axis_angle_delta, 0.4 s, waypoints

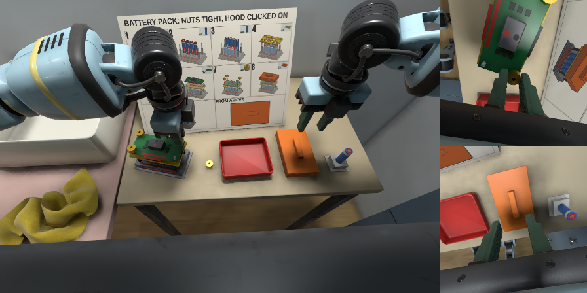R 462 -226 931, 1 0 -100, 1 -100 0, 36. L 467 80 898, 1 0 -100, 99 -12 1, 18. Base. Head -3 58. Camera 182 -4 1299, 53 -3 -84, -5 -100 0

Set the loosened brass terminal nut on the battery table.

right position: 0.0 0.0 0.1; rotation: 0.23 0.50 0.83 0.4
left position: 0.0 -0.5 2.0; rotation: -0.01 0.00 -1.00 14.1; gripper: 1.1
base: -0.1 0.0 0.0
head: 0.0 -0.1
